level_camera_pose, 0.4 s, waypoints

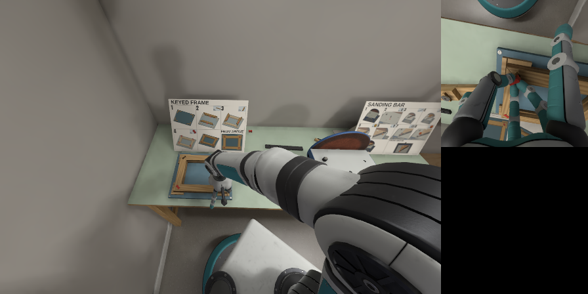R 11 676 273, 8 99 8, -69 0 73, 8, tips 0 -11 147, 98 -32 141, 7 10 147, -7 10 147, -94 -31 143. Base. Camera 735, 0 80 60, 100 0 0
R503669318508599508431500573008t500500500i500500500m500500500r500500500l500500500 B500500500

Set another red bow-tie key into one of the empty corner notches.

R503670319508599508431500573000t500507497i503499497m497496498r501495498
